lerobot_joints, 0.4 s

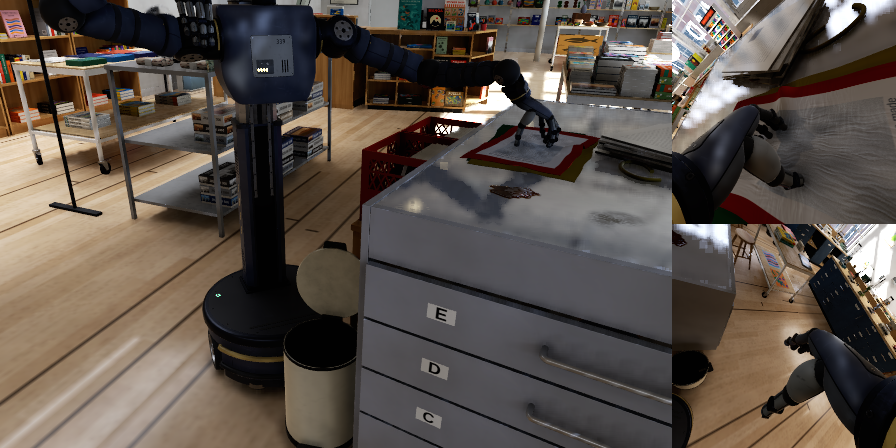R joints 116 65 -64 134 -82 105 -111, 360 -231 1221, 0 0 -100, 100 0 0, 96, tips 15 -12 123, 21 106 124, 4 106 125, -13 107 122, -28 104 102. L joints 25 67 -12 78 34 -78 58, 510 668 934, 1 2 -100, -45 -89 -2, 79, tips 15 4 124, 21 -85 125, 4 -96 125, -13 -85 121, -27 -82 111. Torso joints 699. Camera 1581 -427 1310, -83 36 -42, 39 92 1
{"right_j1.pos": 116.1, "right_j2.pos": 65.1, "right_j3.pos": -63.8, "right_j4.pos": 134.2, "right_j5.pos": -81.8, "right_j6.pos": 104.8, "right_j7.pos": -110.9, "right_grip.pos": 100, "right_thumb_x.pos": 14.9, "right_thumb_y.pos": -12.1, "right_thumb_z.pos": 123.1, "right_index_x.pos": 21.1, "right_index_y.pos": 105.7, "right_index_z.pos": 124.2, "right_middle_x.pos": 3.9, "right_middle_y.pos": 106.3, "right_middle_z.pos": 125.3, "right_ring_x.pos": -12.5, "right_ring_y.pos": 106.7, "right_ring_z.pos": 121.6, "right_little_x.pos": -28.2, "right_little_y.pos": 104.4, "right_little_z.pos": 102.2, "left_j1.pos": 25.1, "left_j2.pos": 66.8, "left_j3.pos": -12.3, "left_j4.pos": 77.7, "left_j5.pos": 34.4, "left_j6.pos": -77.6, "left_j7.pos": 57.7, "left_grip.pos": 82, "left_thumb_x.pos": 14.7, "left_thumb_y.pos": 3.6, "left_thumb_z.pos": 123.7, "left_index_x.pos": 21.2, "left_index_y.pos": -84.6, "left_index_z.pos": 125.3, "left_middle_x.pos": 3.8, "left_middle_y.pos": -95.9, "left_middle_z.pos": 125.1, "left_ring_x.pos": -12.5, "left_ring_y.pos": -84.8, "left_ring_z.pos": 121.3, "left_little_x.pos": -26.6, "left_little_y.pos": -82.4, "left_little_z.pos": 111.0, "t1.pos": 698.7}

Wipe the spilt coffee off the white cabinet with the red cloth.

{"right_j1.pos": 116.1, "right_j2.pos": 64.8, "right_j3.pos": -63.9, "right_j4.pos": 134.0, "right_j5.pos": -81.9, "right_j6.pos": 104.9, "right_j7.pos": -110.8, "right_grip.pos": 100, "right_thumb_x.pos": 14.9, "right_thumb_y.pos": -12.0, "right_thumb_z.pos": 123.1, "right_index_x.pos": 21.1, "right_index_y.pos": 105.6, "right_index_z.pos": 124.3, "right_middle_x.pos": 3.9, "right_middle_y.pos": 106.3, "right_middle_z.pos": 125.3, "right_ring_x.pos": -12.6, "right_ring_y.pos": 106.7, "right_ring_z.pos": 121.6, "right_little_x.pos": -28.2, "right_little_y.pos": 104.3, "right_little_z.pos": 102.2, "left_j1.pos": 24.7, "left_j2.pos": 66.5, "left_j3.pos": -12.5, "left_j4.pos": 77.4, "left_j5.pos": 34.0, "left_j6.pos": -77.0, "left_j7.pos": 57.9, "left_grip.pos": 63, "left_thumb_x.pos": 14.7, "left_thumb_y.pos": 2.2, "left_thumb_z.pos": 123.9, "left_index_x.pos": 21.2, "left_index_y.pos": -77.4, "left_index_z.pos": 125.3, "left_middle_x.pos": 3.8, "left_middle_y.pos": -89.3, "left_middle_z.pos": 125.1, "left_ring_x.pos": -12.5, "left_ring_y.pos": -76.8, "left_ring_z.pos": 121.3, "left_little_x.pos": -27.6, "left_little_y.pos": -90.5, "left_little_z.pos": 108.9, "t1.pos": 698.5}
